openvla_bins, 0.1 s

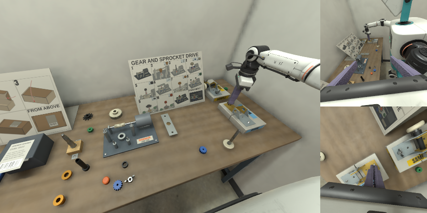R 400 -28 663, 0 73 68, 36 -64 68, 3. L -313 97 64, 76 1 65, 51 60 -61, 128. Base. Head -17 43. Camera 1359, 0 -73 -69

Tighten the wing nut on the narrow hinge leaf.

128 128 128 127 160 158 0 128 128 128 128 128 128 255 128 128 128 128 128
